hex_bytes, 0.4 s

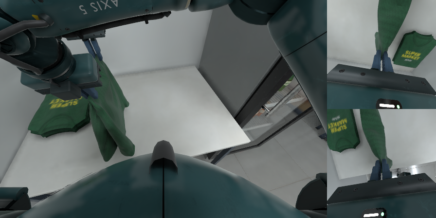R -192 222 237, -9 91 40, 97 -1 23, 6. L -244 222 439, -1 100 8, -97 1 -23, 6. Base. Head 0 50. Camera 1396, 0 77 64, 100 0 0

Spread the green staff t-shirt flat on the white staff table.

7EF82983481D7EA80CF3280C7DA8367E77FA801F11800800800800800
